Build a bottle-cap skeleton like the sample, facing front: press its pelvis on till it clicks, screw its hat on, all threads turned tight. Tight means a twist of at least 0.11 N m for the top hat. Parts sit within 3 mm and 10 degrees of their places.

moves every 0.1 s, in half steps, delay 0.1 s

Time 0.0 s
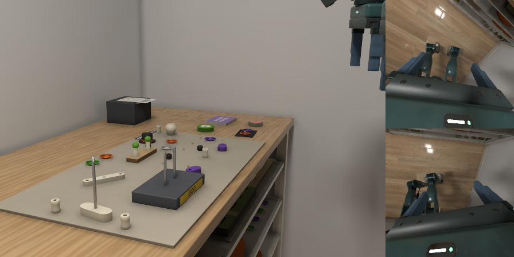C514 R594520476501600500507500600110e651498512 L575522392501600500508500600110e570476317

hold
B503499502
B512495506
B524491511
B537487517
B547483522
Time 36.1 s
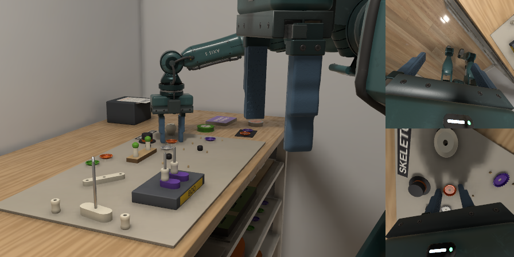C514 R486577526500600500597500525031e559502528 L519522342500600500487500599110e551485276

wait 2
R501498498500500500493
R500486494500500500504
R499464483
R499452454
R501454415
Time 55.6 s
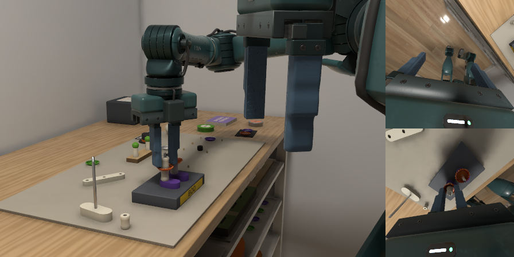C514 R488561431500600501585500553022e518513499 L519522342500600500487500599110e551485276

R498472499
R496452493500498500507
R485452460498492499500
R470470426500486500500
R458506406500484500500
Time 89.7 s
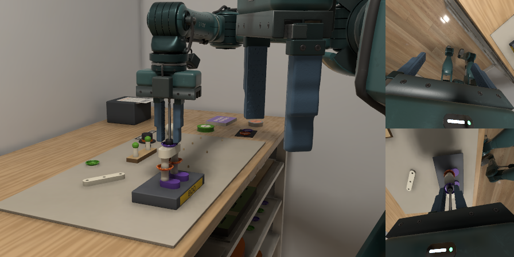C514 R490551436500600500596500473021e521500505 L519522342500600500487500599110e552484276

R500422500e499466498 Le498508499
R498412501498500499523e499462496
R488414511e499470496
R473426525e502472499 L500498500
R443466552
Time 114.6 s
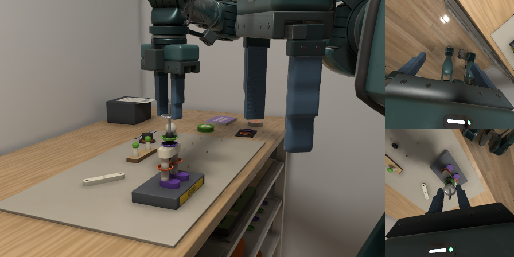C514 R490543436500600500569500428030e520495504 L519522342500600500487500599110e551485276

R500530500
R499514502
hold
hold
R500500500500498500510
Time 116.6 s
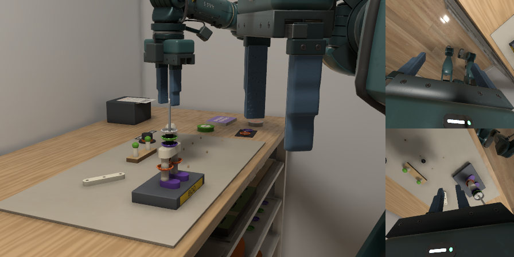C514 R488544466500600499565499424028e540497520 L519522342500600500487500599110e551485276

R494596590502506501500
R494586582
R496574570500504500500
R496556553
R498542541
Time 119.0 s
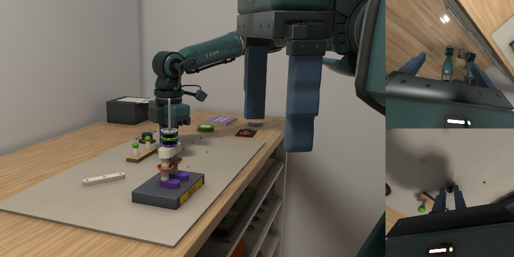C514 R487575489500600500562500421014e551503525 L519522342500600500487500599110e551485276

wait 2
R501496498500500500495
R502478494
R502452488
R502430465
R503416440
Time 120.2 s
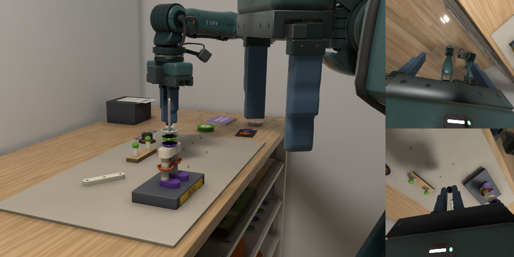C514 R488545467500600500561500421013e539497520 L519522342500600500487500599110e551485276

R505412414
R505424420
R506438425
R506462431
R504482439
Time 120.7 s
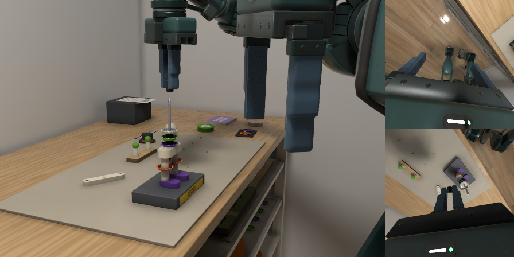C514 R490527448500600500562500421013e527491510 L519522342500600500487500599110e551485276

R501496454
R501498469
R501500482
R501500490
hold
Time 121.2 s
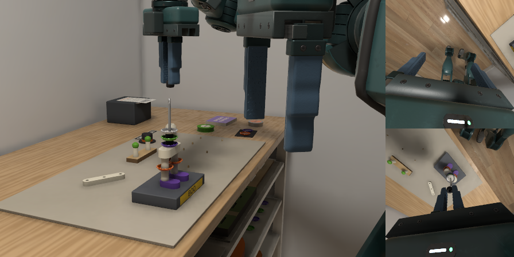C514 R490524437500600500562500421013e520489503 L519522342500600500487500599110e551485276

hold
R500500500
hold
R500502500
R498512499
R496522499
R498524499
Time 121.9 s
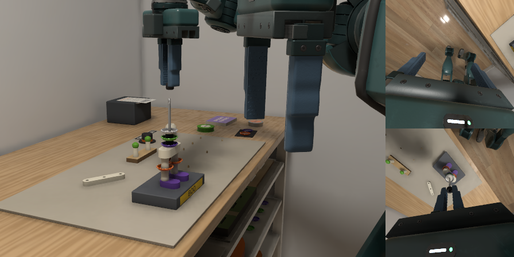C514 R490526436500600500562500421013e520490503 L519522342500600500487500599110e551485276

R500520500
R500516500
R500512500
R500508500
hold
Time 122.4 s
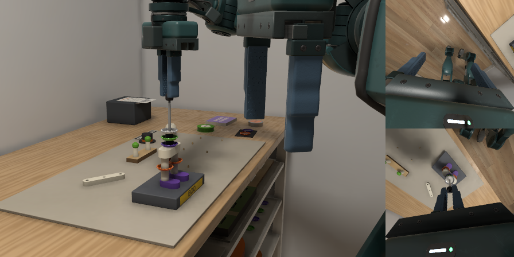C514 R490530436500600500562500421013e520491503 L519522342500600500487500599110e551485276

hold
hold
R498522499
R498546499
R500560500e503520505
R500558500e505514506
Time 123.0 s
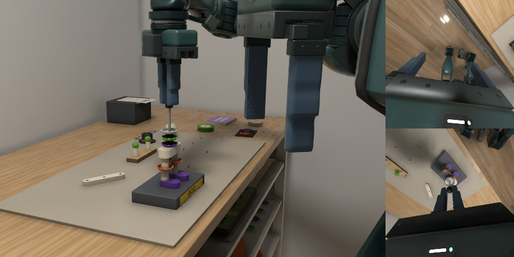C514 R490537436500600500562500421013e520495504 L519522342500600500487500599110e551484276

R500544500
R500528500
R500512500
hold
hold
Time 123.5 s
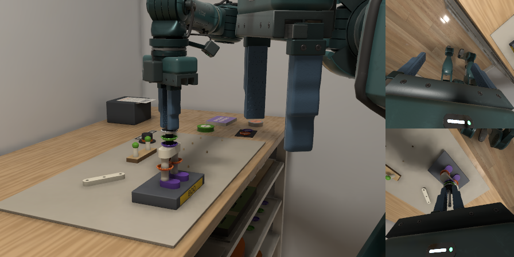C514 R490545436500600500562500421013e521496504 L519522342500600500487500599110e551485276

R500500500500500500510
R500500500500500500508
hold
hold
R500496500
R500476500
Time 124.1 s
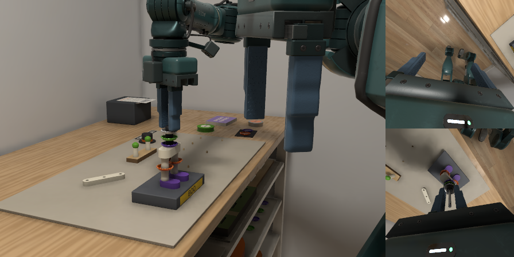C514 R490545436500600500562500421021e521496504 L519522342500600500487500599110e551485276

R500452500
R500430500
R493424504500500500510
R464438514500502500500
R436466526500504500500
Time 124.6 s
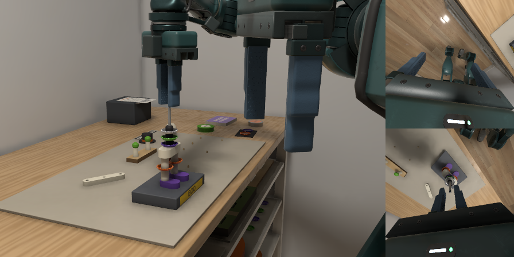C514 R489532436500600500561500421022e520492504 L519522342500600500487500599110e551485276

R419512534500506500500
R414554536500508500500
R419584534500508500500
R427598528502506501500
R440604526502504501500e489534488
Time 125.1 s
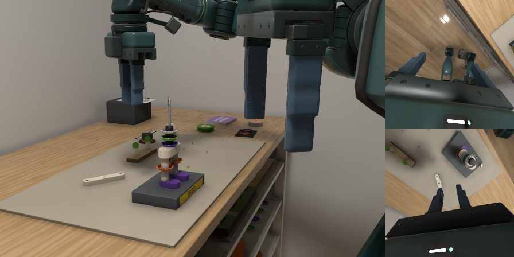C514 R468540445501600499556499417031e517496500 L519522342500600500487500599110e551485276

R449602522501504502500e491532489
R459594517e493528489
R470582510499502502500e495532490
R479560508e493522489
R486544506e496520493
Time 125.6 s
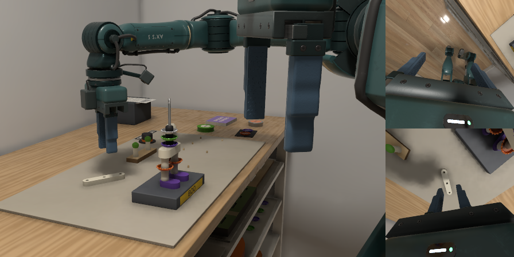C514 R458561449501600500554500416031e515503497 L519522342500600500487500599110e551485276

R491526503499502502500e501512498
R496516501
hold
R500502500
hold
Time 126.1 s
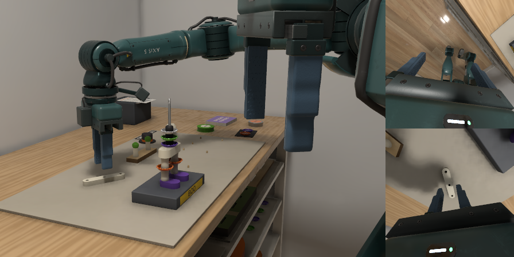C514 R455568450500600500553500416031e514506496 L519522342500600500487500599110e551485276

hold
R502520501
R501540502
R499544502
R498530501500498500500
R500516500
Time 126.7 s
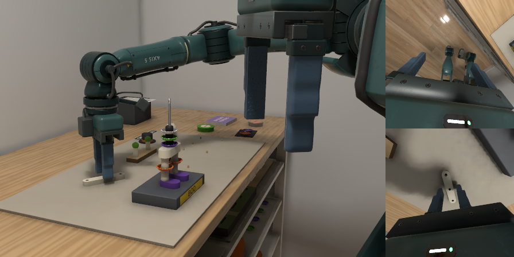C514 R455575450500600500554500416031e514509496 L519522342500600500487500599110e551485276

hold
hold
hold
R500500500500500500481
hold
hold
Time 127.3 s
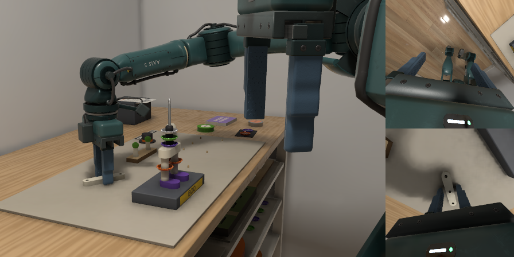C514 R455576450500600500554500416027e514509496 L519522342500600500487500599110e551485276

hold
hold
R501498498500500500493
R502484499
R504458499
R511426497500496500500
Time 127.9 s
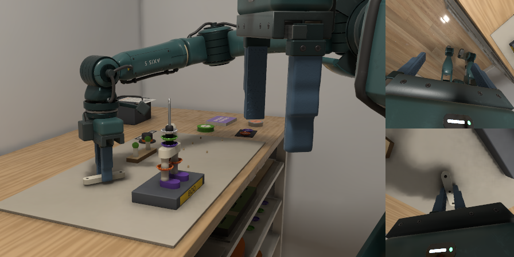C514 R456574450500600500554500416018e514509496 L519522342500600500487500599110e551485276

R524398491500488500500
R538382486500482500500
R549380482501478498500
R561384479501472498500
R570390475501468498500
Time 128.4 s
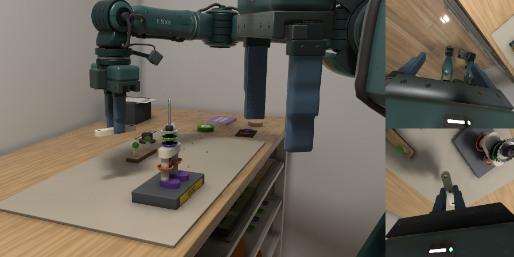C514 R464547447500600500565500424018e517499500 L519522342500600500487500599110e551485276

R579404474501464498500e516458515
R585422469501462498500
R584448471501462498500
R577474473501464498500
R561492477501470498500
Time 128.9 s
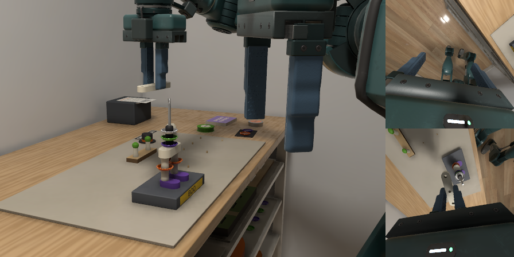C514 R485526440499600500586501449018e520490504 L519522342500600500487500599110e551485276

R545500482501478498500
R529500488498486499500
R516500495498492499500
R507500498
R502500499
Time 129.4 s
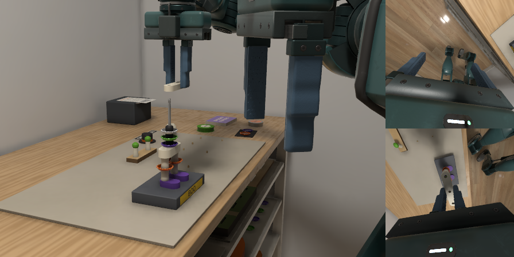C514 R494526437500600500593500463018e521490504 L519522342500600500487500599110e551485276

hold
hold
hold
R486510498
R472518496
R476522497
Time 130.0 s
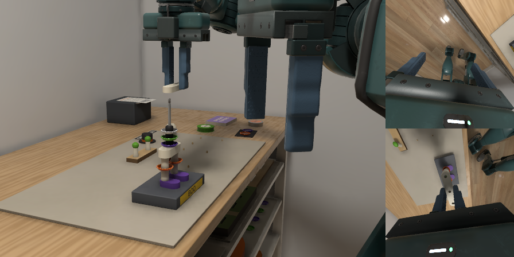C514 R492527436500600500593500463018e521490504 L519522342500600500487500599110e551485276

R490520497
R498518499
R500514500
R500508500
hold
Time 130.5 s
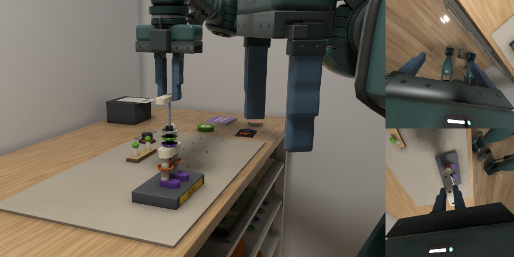C514 R490532436500600500593500463018e520492503 L519522342500600500487500599110e551485276

hold
R500520500
R500540500
R500548500
R500544500
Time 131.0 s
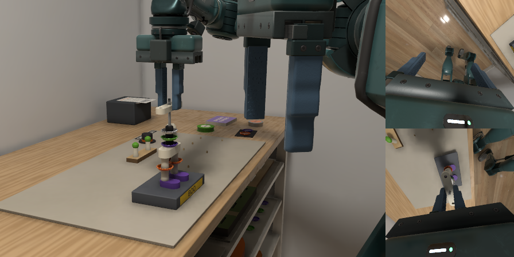C514 R490538436500600500593500463018e520495504 L519522342500600500487500599110e551485276

R500534500
R500522500
R499510502
hold
hold
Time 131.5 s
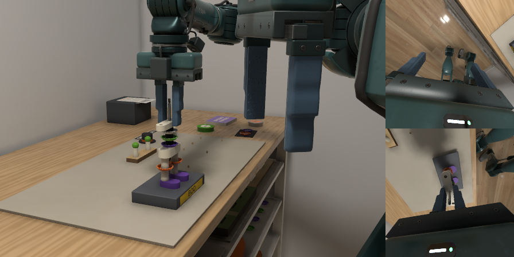C514 R490543436500600499593500463018e521497504 L519522342500600500487500599110e551485276

hold
R500502500502500501510
R498502499502500501506
hold
hold
R502484501
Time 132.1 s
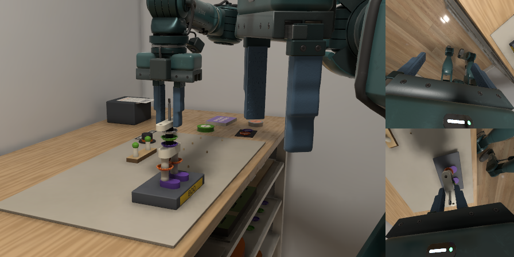C514 R490543436500600500593500463024e520497504 L519522342500600500487500599110e551485276

R502458501
R501434504500504500522e502470501
R498420512498510499500e506462502
R497434543498528499500
R497470587500554500500
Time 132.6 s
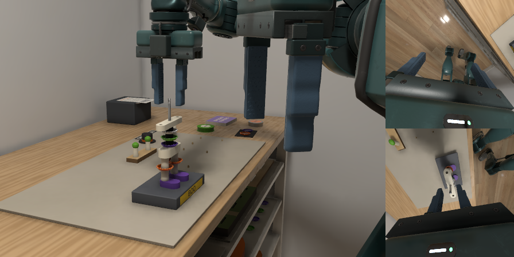C514 R490531437500600500592500460037e521492504 L519522342500600500487500599110e551485276

R496506618501572498500
R495532628501578498500
R495544628500580500500
R495548628500580500500
R495548628500580500500
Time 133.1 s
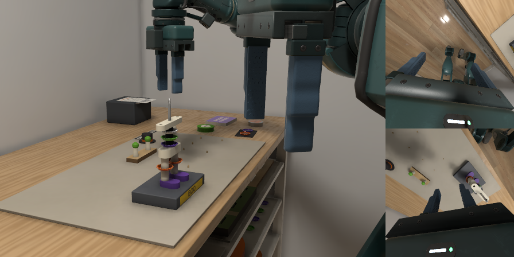C514 R488533465500600500552500415046e538495519 L519522342500600500487500599110e551485276

R495550628500580500500
R495550628502580501500
R495548628502580501500
R495548628500580500500
R495548628500580500500
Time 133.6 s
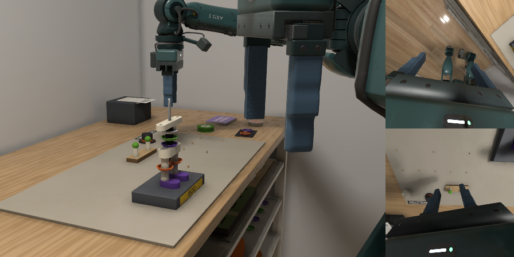C514 R487546499500600500481500402046e556499527 L519522342500600500487500599110e551485276

R495548628500578500500
R493548625500578500500
R494544617502574501500
R494538603502564501500
R496532582502552501500
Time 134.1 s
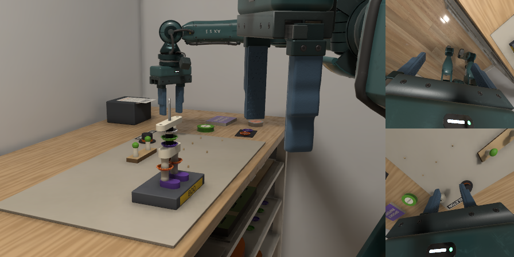C514 R486558531500600499421500438046e561500528 L519522342500600500487500599110e551485276

R496524561500540500500
R495516543500526500500
R495510524500514500500
R497504510502508501500
hold
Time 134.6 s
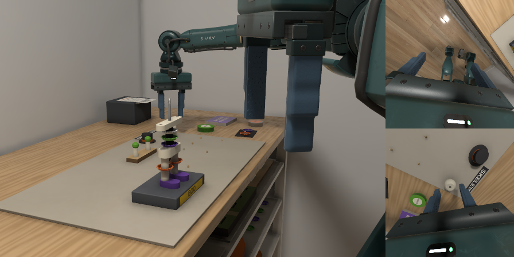C514 R485564547500600499406500467046e557501527 L519522342500600500487500599110e551485276

R500500500
hold
hold
R500504500500492500500
R500508500500484500500
R498514499500476500500
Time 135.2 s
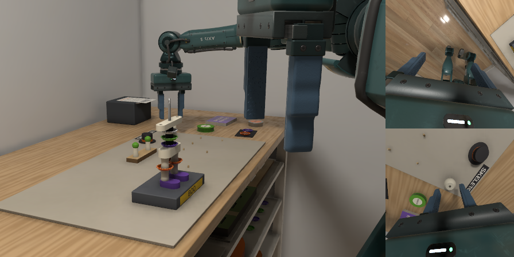C514 R485565547500600500406500465046e557501527 L519522342500600500487500599110e551485276

R499520498500474500500
R499530498500480500500
R498536499500488500500
R500532500
R500524500
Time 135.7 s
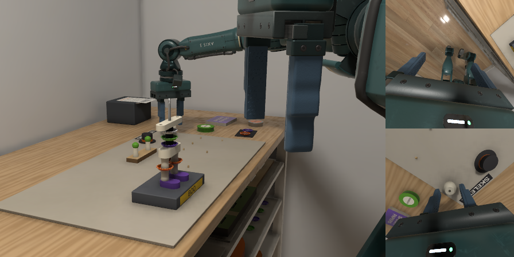C514 R485571547500600500413500450046e556502527 L519522342500600500487500599110e551485276

R500512500
hold
R500500500
hold
R502500501500500500481
hold
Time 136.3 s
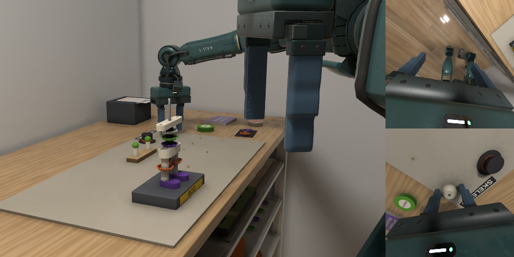C514 R484574547500600500413500450046e555503527 L519522342500600500487500599110e551485276

R500500500
hold
R499496498500498500500
R501474490500490500494
R501454477500476500500
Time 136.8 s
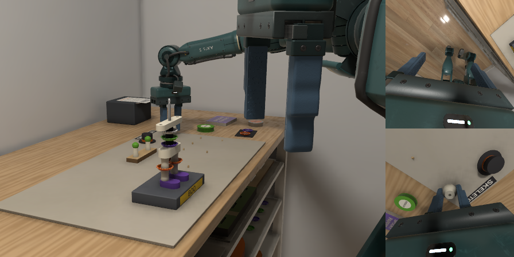C514 R485574547500600500414500449031e555503527 L519522342500600500487500599110e551485276

R501448454500452500500
R503456436500432500500
R501464427500422500500
R501466427500420500500
R502466425500418500500
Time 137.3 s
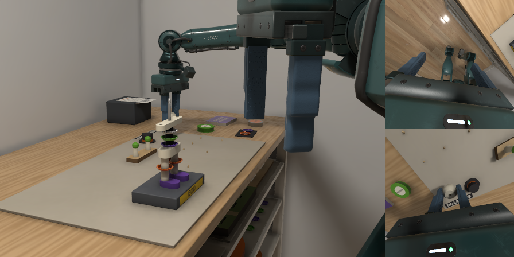C514 R485562534500600500445500416031e560500528 L519522342500600500487500599110e551485276

R502466425500418500500
R502468425501420498500
R502468425499420498500
R502466425498420499500
R503466428500420500500
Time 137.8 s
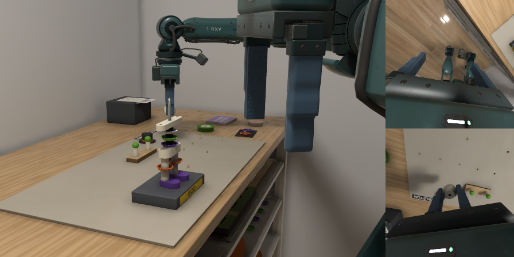C514 R486553513500600500523500403031e559500528 L519522342500600500487500599110e551485276

R503466428500420500500
R502468425500420500500
R500468425500420500500
R502466425500420500500e467492490 Le500502500
R504466426500420500500
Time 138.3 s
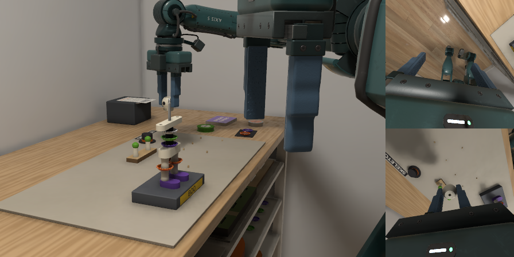C514 R486545496500600500578501437031e554500527 L519522342500600500487500599110e551485276

R504466426500420500500
R502468425501420498500
R501466427501420498500
R502466425500420500500
R502468425500420500500
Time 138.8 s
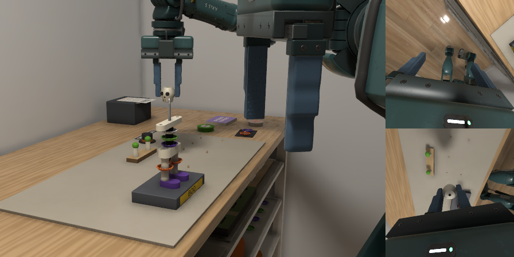C514 R487536476500600500600500506031e544498522 L519522342500600500487500599110e551485276

R502468425500420500500
R501466427500420500500e450486466
R501468427500420500500e452482465
R504472426500420500500e455478463
R503478428500422500500e459472462
